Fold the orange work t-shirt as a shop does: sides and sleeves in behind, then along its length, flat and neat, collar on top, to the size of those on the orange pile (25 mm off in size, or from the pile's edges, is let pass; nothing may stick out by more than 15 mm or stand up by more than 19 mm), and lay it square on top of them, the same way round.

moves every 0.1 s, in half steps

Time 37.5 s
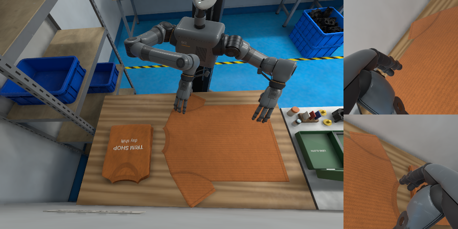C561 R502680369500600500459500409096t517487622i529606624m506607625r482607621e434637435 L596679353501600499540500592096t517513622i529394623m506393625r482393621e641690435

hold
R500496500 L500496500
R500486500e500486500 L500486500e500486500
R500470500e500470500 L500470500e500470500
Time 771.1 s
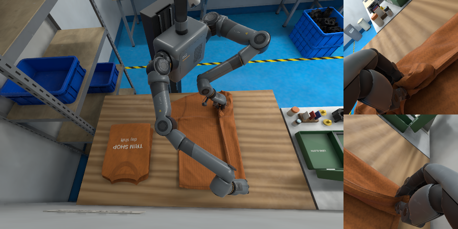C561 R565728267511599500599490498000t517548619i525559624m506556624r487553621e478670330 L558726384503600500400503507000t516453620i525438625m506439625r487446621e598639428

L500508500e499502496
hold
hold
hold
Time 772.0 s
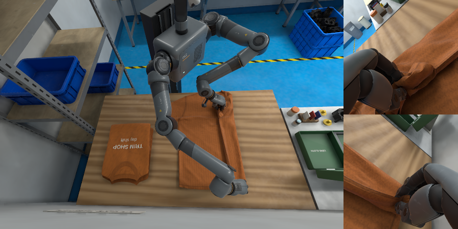C561 R564729267509600500600491499000t517548619i525559624m506556624r487553621e478670330 L557728384502600499400502506000t516453620i525438625m506439625r487446621e598639427

R489506500500500508500 L497510500500500506500
R492504500498500510500 L499506501501500504500
R493504501500500508500 L499504501501500504500
R494502500500500506500
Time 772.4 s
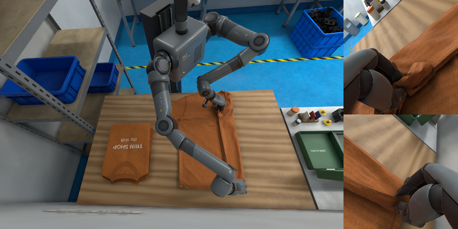C561 R562730267503600500600497499000t517548619i525559624m506556624r487553621e478669330 L557729384499600500400499506000t516453620i525438625m506439625r487446621e599640428

hold
L500500500
hold
L499500501t506473484i498526489
R496498501501500504500t503517491i499482493m500493497r500502500 L494500503500500503500t504481490i498520492m500510495r500498500
R493498501501500507500t501500500i499492497m500499499r500505500 L490500501500500506500t502499500i499509497m500504498r500495500
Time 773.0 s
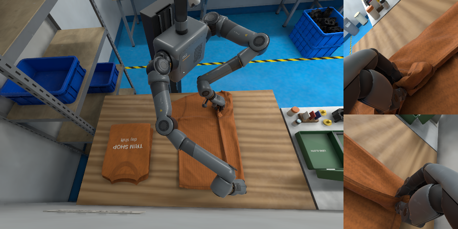C561 R561730267501600500600499499000t517548619i525559625m506556624r487553621e478669329 L556729384498600500400498506000t516453620i525439625m506439625r487446621e599641428

R492500500t500483504i500504500m500508501r499511500 L490500501t501516503i500498499m500497499r499491500
R492500500t500485504i500501500m500504501r499506500 L493500501t500515504i500501500m500500499r500495500
R492500500t499479504i501507500m500509501r499508500 L493498501t500520503i501494500m500494500r499492500
R493500501t499492501i500503500m500503500r500502500 L493498501t500509501i500497500m500497500r500497500
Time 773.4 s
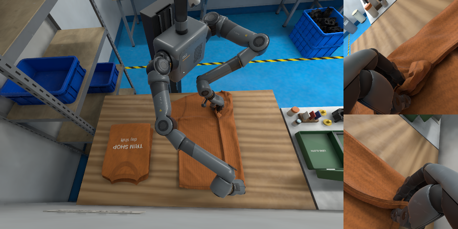C561 R560730267499600500600501498014t517532623i525562625m506562625r486562621e477668329 L554729385496600500400496506015t517469623i525438625m506438624r486438621e599641428

R494500503t500492500i501507500m500507500r499507500 L493500501t500508500i501492500m500493501r499492500
R496498501t500499500i500502500m500501500r500502500 L493500501t500500499i500498500m500498501r500498500
R494498500t500495500i501506500m500506500r499507500 L493500501t500505500i501494500m500494500r499494500
R492500500t500498500i500502500m500502500r500502500 L493500501t500501500i500498500m500498500r500498500
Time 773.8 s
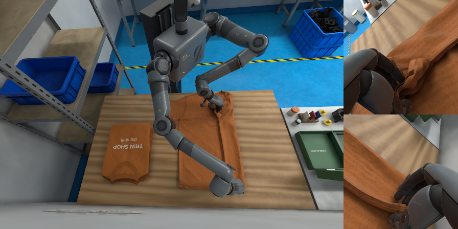C561 R558730267499600500600501499026t517526624i525568624m506567625r486568621e475669329 L552729385496600500400496506026t517475623i525432625m506432625r486432621e598642427

Rt500493500i501507500m500508500r499507500 L494500500t500507501i501493500m500493500r499493500
R496500501500498503500 L494498500t500502500i500498500m500498500r500498500
R497496500500498506500 L490494501501500504500t500507500i501493500m500493500r499493500
R497492500501500510500r500502500 L487490501501500507500t500506500i501494500m500494500r499494500
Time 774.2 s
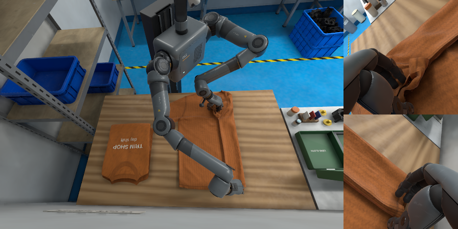C561 R557730267497600500600503499039t517519624i526574624m506575625r485574621e475668329 L551729385495600500400495506037t517480624i526426625m506426625r485426621e597642427

R493492501 L486492499
R487496501500500503500e486490494 L483496499
R483500499e480494496 L480500499
R483500499 L479504498
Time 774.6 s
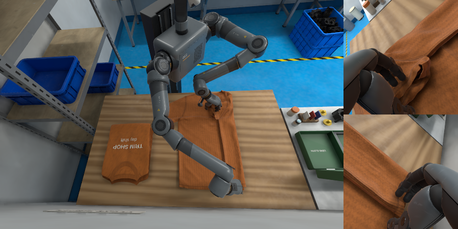C561 R555729267493600500600507499040t517519624i526575624m506575625r485575621e474667328 L547728385493600500400493506047t517485624i526421625m506421625r485421621e596643426

R484504501 L479506498
R486502502 L480508499
R484504501 L480508499
R486504499 L482508498
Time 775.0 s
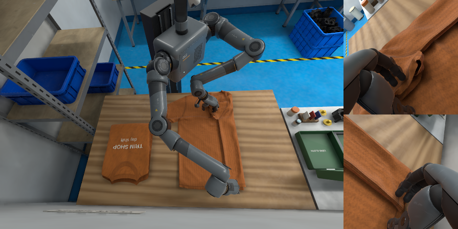C561 R552730267493600500600507499040t517519624i526575624m506575625r485575621e470667328 L543729384493600500400493506047t517485624i526421625m506421625r485421621e593645423

R492504500 L486506499
R494502500 L493502501
R497492500 L497492500e497492497
R497478503500502500500 L497480500499502501500e503480500
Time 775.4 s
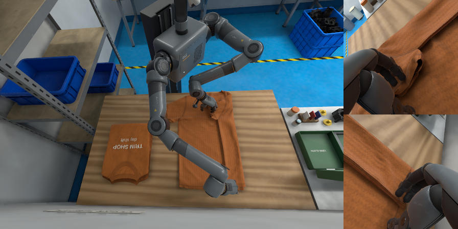C561 R550730267493600500600507499040t517519624i526575624m506575625r485575621e469667328 L541729384493600500400493506048t517485624i526421625m506421625r485421621e592646422

R491458505500506500500 L491460502499508501500
R484442509500512500500 L484442506500514500500
R479426516500516500500 L480428508500520497500
R478424526500518500500 L478426506499522496500
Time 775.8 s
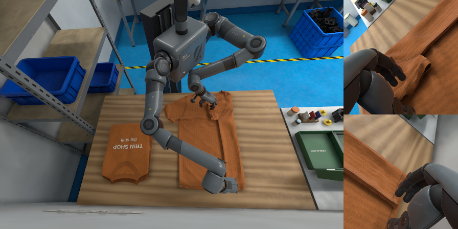C561 R547718269493600501599507491040t517519624i526575624m506575625r485575621e459663327 L537718385493600500402493516048t517485624i526421625m506421625r485421621e593639422

R479424536500520500500 L481432503500522494500
R486436540501520501500 L489444502502522496500e494448500
R492462527501512501500 L496468501500514497500e494456500
L500490500
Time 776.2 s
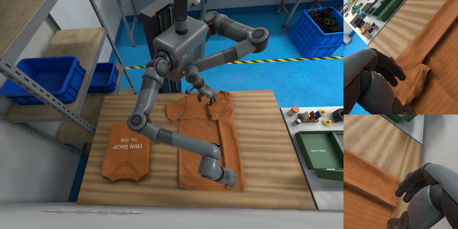C561 R543704276493600501597507478040t517519624i526575624m506575625r485575621e448656328 L535706385497600501405497530048t517485624i526421625m506421625r485421621e592629422

hold
hold
hold
hold
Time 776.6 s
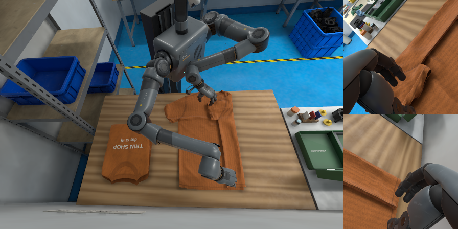C561 R544705276493600502597507478040t517519624i526575624m506575625r485575621e448656328 L535706385497600501405497530048t517485624i526421625m506421625r485421621e592629422

L499500501
L499500501
hold
hold
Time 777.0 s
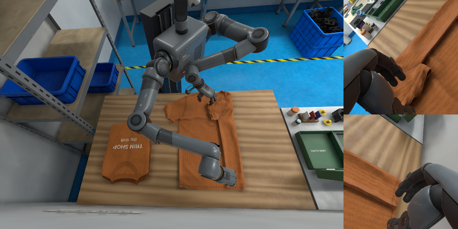C561 R543704276493600502597507479040t517519624i526575624m506575625r485575621e448656328 L535706385497600501405497530048t517485624i526421625m506421625r485421621e592629422

hold
R507496513499506499500t500499500i500501500 L518496502500504500500i500501500r500501500
R512494525499510499500t500498500i500502500m500501500r500501500 L535490503500508500500i500499500r500499500
R514492533499512499500 L548488505500510500500i500499500
